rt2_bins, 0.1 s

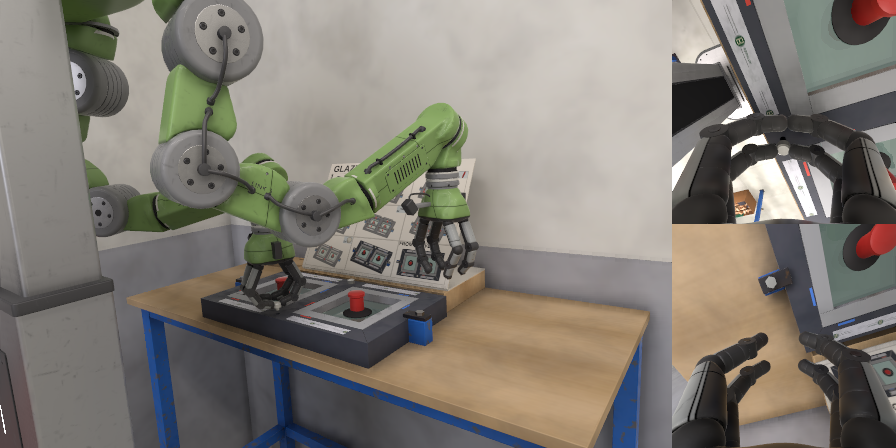R 455 -336 121, 0 0 -100, 31 95 0, 34, tips 18 -25 147, 18 25 146, -18 25 147, -18 -25 146. L 266 -63 55, 0 0 -100, 94 -34 0, 0, tips 19 9 128, 18 -4 127, -18 -14 130, -18 13 130. Base. Camera -316 -739 351, 75 64 -16, 64 -76 -7

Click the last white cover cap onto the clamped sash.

0 128 128 128 128 128 128 187 128 128 128 128 128 128 128 128 128 128 128 128 128 128 126 128 128 128 255 128 128 128 128 128 128 128 128 128 128 128 128 128 128 128
